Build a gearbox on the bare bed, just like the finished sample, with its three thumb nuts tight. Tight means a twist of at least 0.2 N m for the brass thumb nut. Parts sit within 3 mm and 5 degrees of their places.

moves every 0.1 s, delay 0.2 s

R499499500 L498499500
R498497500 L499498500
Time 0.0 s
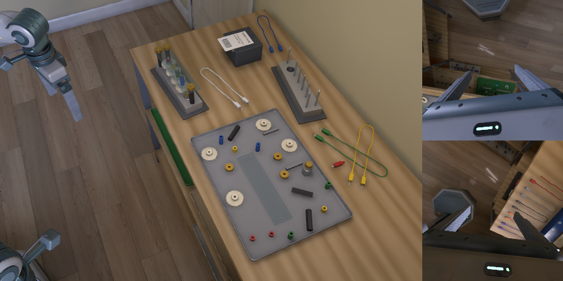C554 R413707295500600500570500428128e364640225 L387709434500600500430500572128e303655448

R498494500e502495501 L499494500e502496499
R498489500e502490501 L499489500e502491499
R499482500e502483501 L498482500e501484500
R499477500e502478501 L498477500e502479500
R499471500e501473502 L498471500e502475499
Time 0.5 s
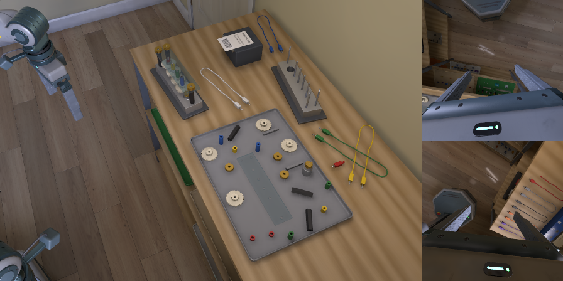C554 R413705295500600500570500428128e364639225 L387708434500600500430500572128e304654448

R498466500e500471502 L498466500e502472497
R498467500e501471502 L498467500e502472497
R498467500e501472502 L498468499e502472498
R499471500e502473501 L499471500e502474499
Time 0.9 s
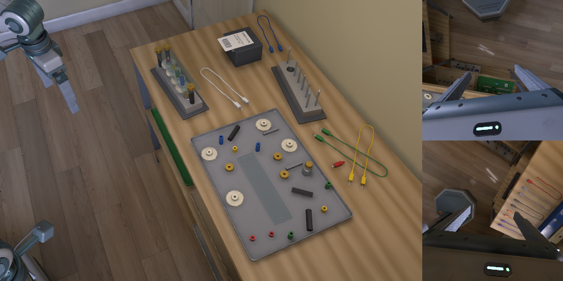C554 R413697295500600500570500428128e364631225 L387700434500600500430500572128e304646448

R499472500e502473501 L499472500e502474499
R499472500e502473501 L499472500e502474499
R499472500e502473501 L499472500e502474499
R498471500e502472501 L498471500e502474499
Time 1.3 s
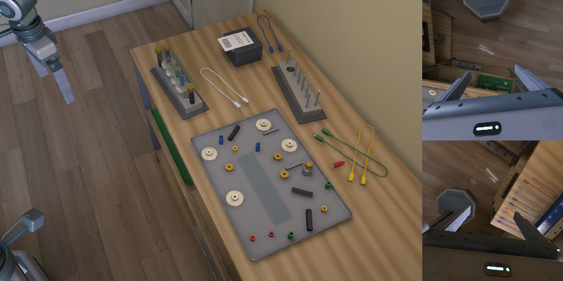C554 R413687295500600500570500428128e364622226 L387690434500600500430500572128e304637447

R498472499e502472501 L498472500e502474500
R498471500e502472501 L498471500e502473500
R499470500e502471501 L498471500e502473499
R499469500e502471502 L499470500e502473499
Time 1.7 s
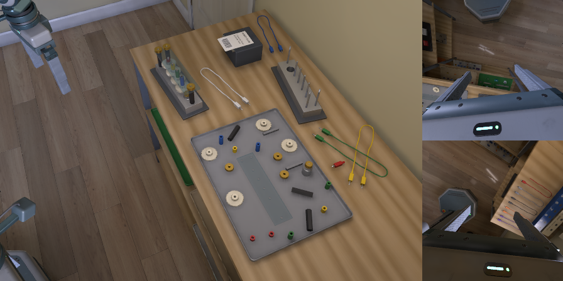C554 R413678295500600500570500428128e364613226 L387681434500600500430500572128e304628447

R499470500e502471502 L499470500e502473499
R498470500e502471501 L498470500e502473499
R498471500e502472501 L498471499e502473499
R498472500e502473501 L498472500e502473499
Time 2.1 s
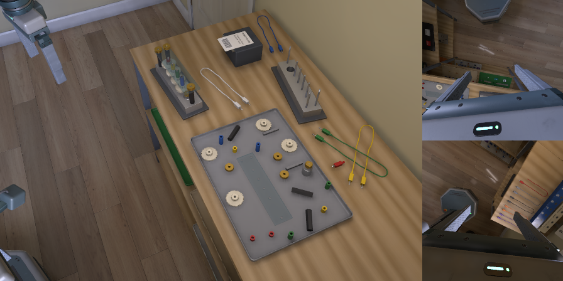C554 R413669295500600500570500428128e364603226 L387672434500600500430500572128e304619447

R498472500e502473501 L498472500e502474499
R498472500e502473501 L498472500e502474499
R498472500e502473501 L498471500e502474499
R498472500e502473501 L498472500e502474499
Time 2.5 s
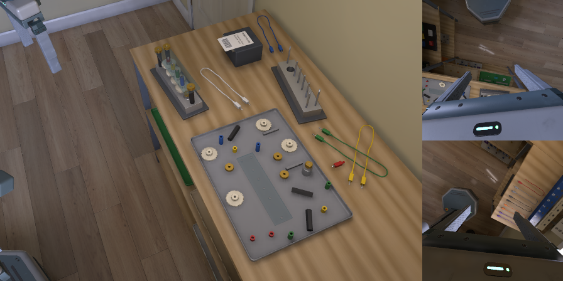C554 R413661295500600500570500428128e364594226 L387664434500600500430500572128e304609447

R499473499e502473501 L498473500e502475499
R499475499e503474501 L499476500e502476500
R499480500e504477500 L499481500e502479501
R498486500e504484501 L498487500
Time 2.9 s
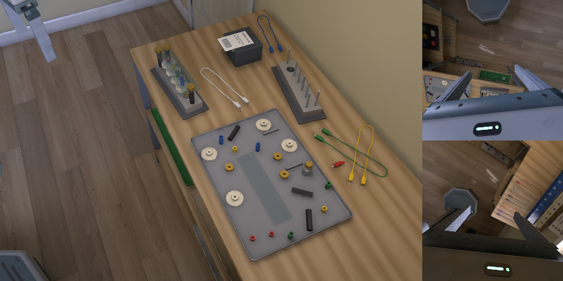C554 R413652295500600500570500428128e364585226 L387655434500600500430500572128e303601447

hold
hold
hold
R498498500
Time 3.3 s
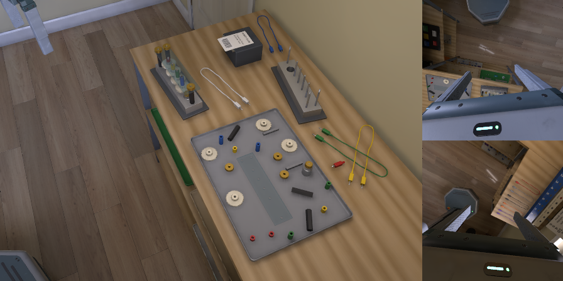C554 R413646295500600500570500428128e364579225 L387649434500600500430500572128e303595448

B502501497
B507503491
L499499500 B514505484
B521507476
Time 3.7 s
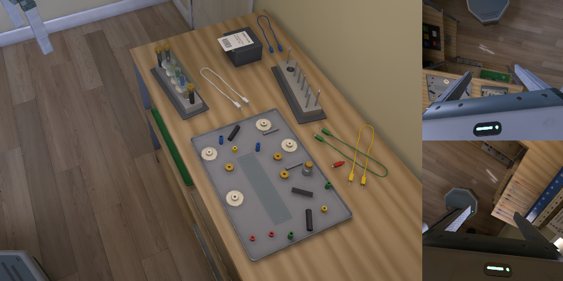C554 R413646295500600500570500428128e364579225 L387649434500600500430500572128e304595448

B527509469
B533511462
B538513456
B543515449
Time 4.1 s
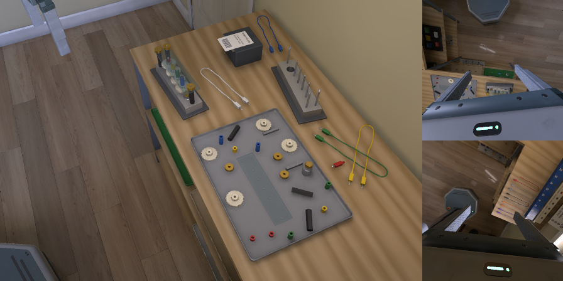C554 R415646293500600500564500423128e361579227 L400649434500600500436500577128e316595453

B548516444
B552516439
B556517436
B559518433
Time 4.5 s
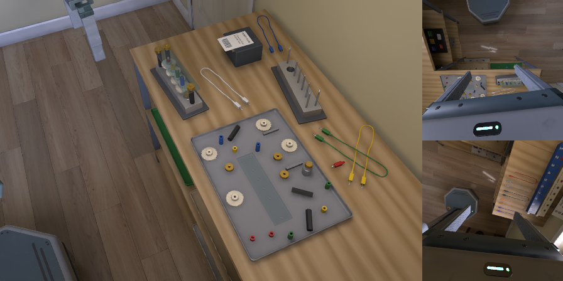C554 R417646288500600500551500414128e354579230 L425649429500600500449500586128e343595461

B561519430
B562519427
B563519427
B563519427
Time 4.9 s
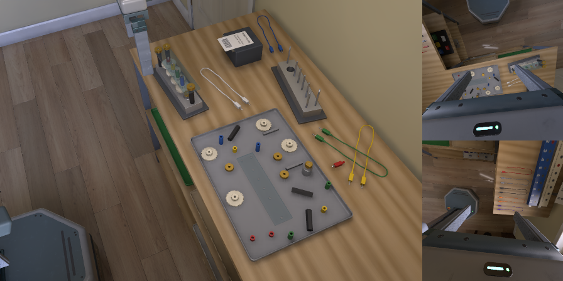C554 R420646280500600500532500405128e347579237 L456649417500600500468500595128e381595465

B562519428
B561518429
B559518431
B556517434
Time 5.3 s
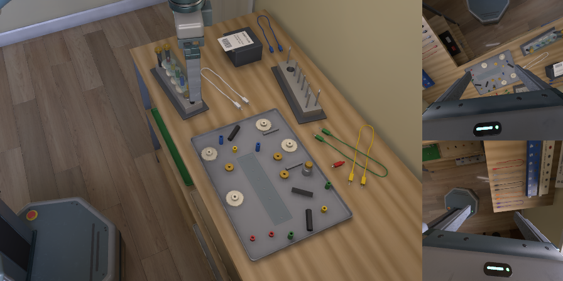C554 R420646273500600500514500401128e339580246 L482649401500600500486500599128e423595461

B553517438
B549516443
B544515448
B539513454
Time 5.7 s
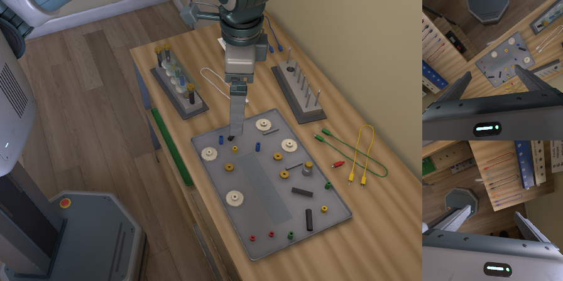C554 R420646265500600500492500400128e335580254 L507649376500600500508500600128e459594449

B534511460
B528509467
B522508474
B516506482
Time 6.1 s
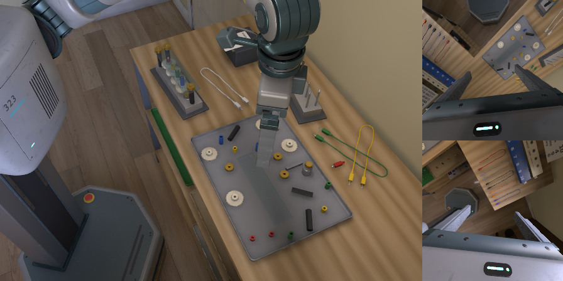C554 R418646260500600500479500402128e332580261 L520649358500600500521500598128e483594437

B510503489
hold
hold
hold
